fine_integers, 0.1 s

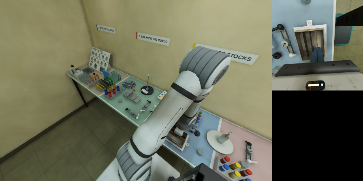R -32 -349 865, 0 0 -100, -2 100 0, 0. Base. Camera -23 86 1580, 48 -57 -67, -76 -64 0
-3224,-34909,86457,-366,31395,20,47,0,0,0

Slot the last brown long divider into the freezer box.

-3233,-34913,85540,-286,31394,24,47,7,-2,-1
